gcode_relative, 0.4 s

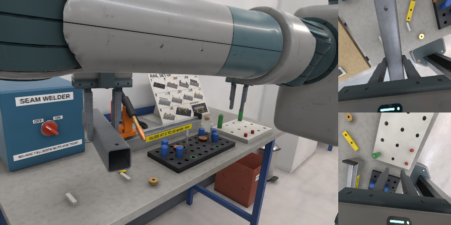R 450 -307 157, 0 0 -100, -99 -17 0, 40. L 399 439 216, 1 0 -100, -29 -96 0, 50. Base. Camera -98 726 444, 67 -69 -28, -71 -71 6

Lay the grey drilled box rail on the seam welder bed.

T2 G91 G1 X10.4 Y-86.7 Z3.6 A0.1 B0.5 C-14.1 S39.6
